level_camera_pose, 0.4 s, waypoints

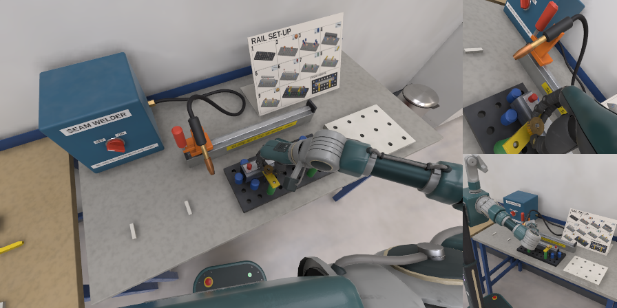R 112 582 292, 0 100 0, -76 0 64, 20, tips 11 27 124, 26 62 126, 7 62 125, -10 43 56, -22 42 51. Base. Head -9 59. Camera 700, 0 86 51, 100 0 0
R528646323500600500424500564020t500500500i500500500m500500500r500500500l500500500 B500500500 E500500

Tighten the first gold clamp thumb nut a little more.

R528645323501600500446500584005t511533487i495481492m499486493
